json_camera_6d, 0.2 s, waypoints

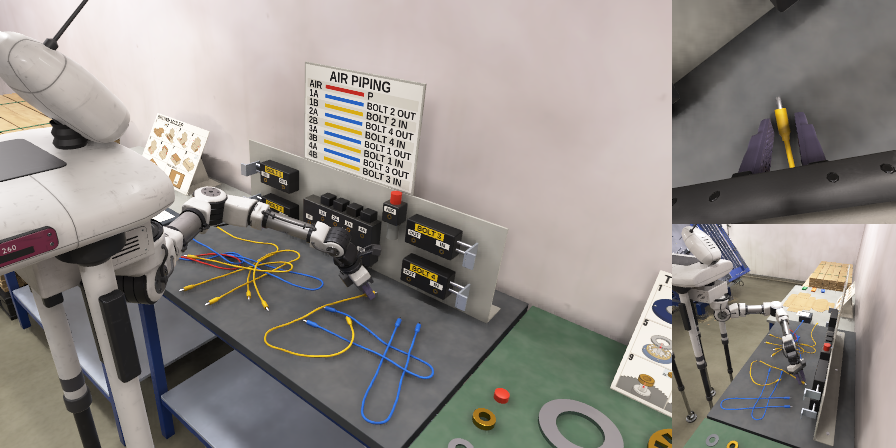R 95 203 1451, 42 69 59, 42 43 -80, 26. Base. Camera 1705, 4 -89 -46
{"arm": {"position": [0.095, 0.203, 1.451], "rotation": [0.806, -0.581, 0.113, 0.422, 0.428, -0.799], "gripper": 0.026}, "base": [0.000, 0.000, 0.000]}

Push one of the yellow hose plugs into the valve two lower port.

{"arm": {"position": [0.096, 0.205, 1.453], "rotation": [0.806, -0.581, 0.114, 0.422, 0.430, -0.798], "gripper": 0.000}, "base": [0.000, 0.000, 0.000]}
